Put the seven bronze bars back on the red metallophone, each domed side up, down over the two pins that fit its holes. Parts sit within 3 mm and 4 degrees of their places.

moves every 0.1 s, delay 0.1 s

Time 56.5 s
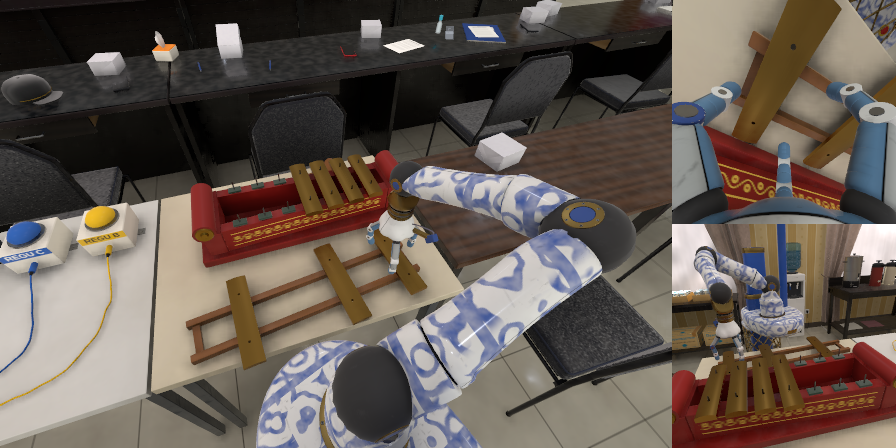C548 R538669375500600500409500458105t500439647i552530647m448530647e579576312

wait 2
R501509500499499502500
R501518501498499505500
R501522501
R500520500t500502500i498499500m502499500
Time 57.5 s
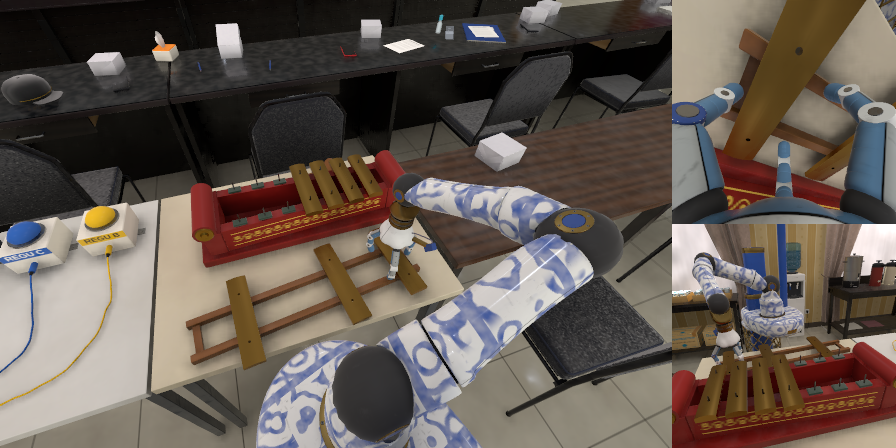C548 R538679376495600498410495457099t500443647i549529647m450529647e581583314

Rt500502500i496497500m504497500
Rt500503500i496498500m504497500
Rt500503500i496498500m504497500
Rt500503500i496498500m504498500
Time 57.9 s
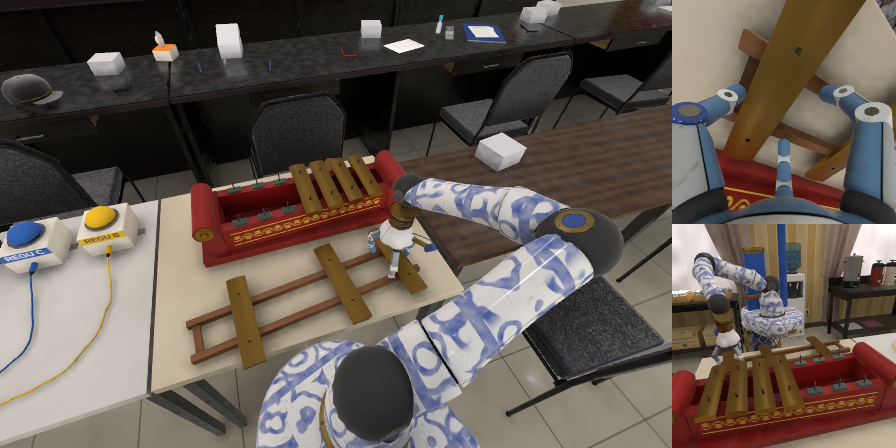C548 R538679376495600498410495457090t500445647i545526647m455526647e581583314

R500500500t500498500i496498500m504498500
Ri496498500m504498500
Ri496498500m504498500
Ri496497500m504498500
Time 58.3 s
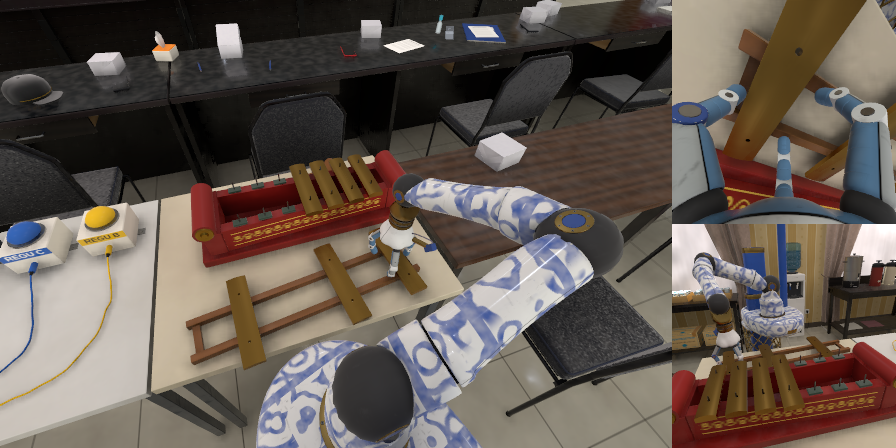C548 R538679376495600498410495457084t500444647i540523647m459523647e581583314

R500500500i496497500m504497500
Ri496497500m504497500
Ri495498500m505497500
Ri495498500m505498500
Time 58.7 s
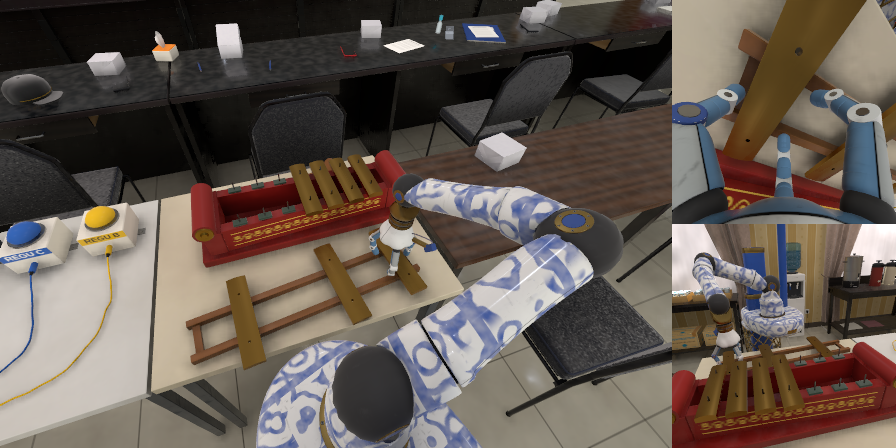C548 R538679376495600498410495457077t500444647i536520647m464521647e581583314

R500500500i495498500m505498500
Ri495497500m505497500
Ri496497500m505497500
Ri496497500m505497500
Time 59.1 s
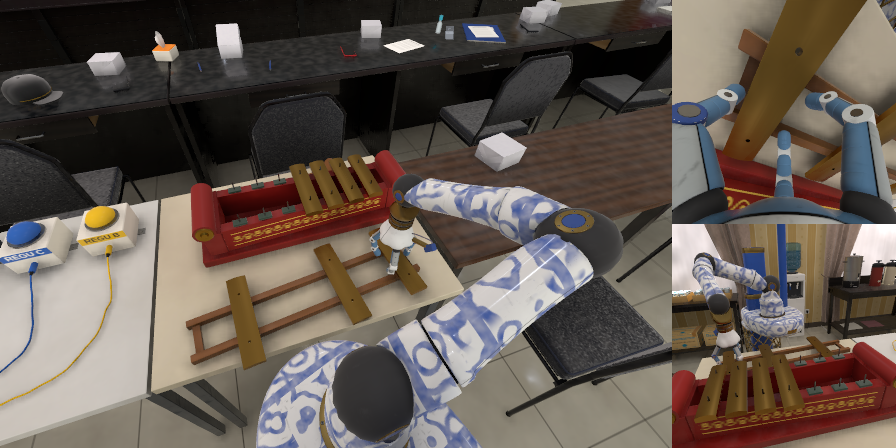C548 R538679376495600498410495457069t500444647i530518647m469518647e581583314

Ri495497500m505497500
R500501500i493496500m506496500
R500505500501500498500i495497500
R500508500502500495500i495497500m505497500
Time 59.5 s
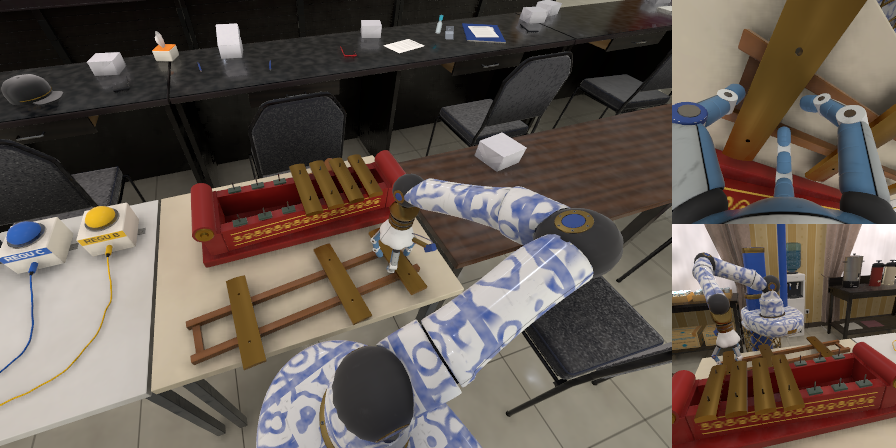C548 R538679376495600498410495457059t500444647i524514647m475514647e581583314

R499507500i495497500m505497500
R499504500t500506500i495497498m506497498
Rt500519499i483490491m517490491
Rt500505500i499500500m501500500
